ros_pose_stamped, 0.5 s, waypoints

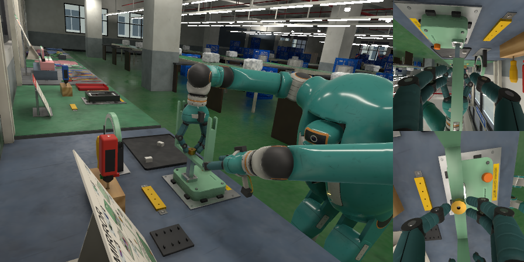R 564 -105 155, 1 -1 -100, -100 -9 -1, 26, tips 0 -22 145, 12 21 147, -12 21 146. L 543 33 163, 17 -89 -42, 98 18 1, 40, tips 0 29 145, 12 -28 147, -12 -28 146. Base. Camera 863 650 483, -36 -88 -31, -93 35 9
right_pose: {position: {x: 0.5640, y: -0.1050, z: 0.1549}, orientation: {x: 0.740, y: -0.673, z: 0.005, w: 0.000}}
right_gripper: {position: 0.0256}
right_thumb: {thumb_x: 0.0000, thumb_y: -0.0219, thumb_z: 0.1452}
right_index: {index_x: 0.0115, index_y: 0.0210, index_z: 0.1466}
right_middle: {middle_x: -0.0115, middle_y: 0.0206, middle_z: 0.1465}
left_pose: {position: {x: 0.5431, y: 0.0327, z: 0.1625}, orientation: {x: 0.544, y: 0.644, z: -0.340, w: 0.416}}
left_gripper: {position: 0.0395}
left_thumb: {thumb_x: 0.0000, thumb_y: 0.0289, thumb_z: 0.1453}
left_index: {index_x: 0.0115, index_y: -0.0277, index_z: 0.1467}
left_middle: {middle_x: -0.0115, middle_y: -0.0279, middle_z: 0.1465}
base: {forward: 0.0000, left: 0.0000, turn_left: 0.000}

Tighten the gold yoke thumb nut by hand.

right_pose: {position: {x: 0.5635, y: -0.1036, z: 0.1538}, orientation: {x: 0.911, y: -0.413, z: 0.005, w: 0.000}}
right_gripper: {position: 0.0253}
right_thumb: {thumb_x: 0.0000, thumb_y: -0.0212, thumb_z: 0.1451}
right_index: {index_x: 0.0115, index_y: 0.0206, index_z: 0.1465}
right_middle: {middle_x: -0.0115, middle_y: 0.0207, middle_z: 0.1464}
left_pose: {position: {x: 0.5431, y: 0.0328, z: 0.1622}, orientation: {x: 0.544, y: 0.644, z: -0.340, w: 0.416}}
left_gripper: {position: 0.0391}
left_middle: {middle_x: -0.0115, middle_y: -0.0279, middle_z: 0.1464}
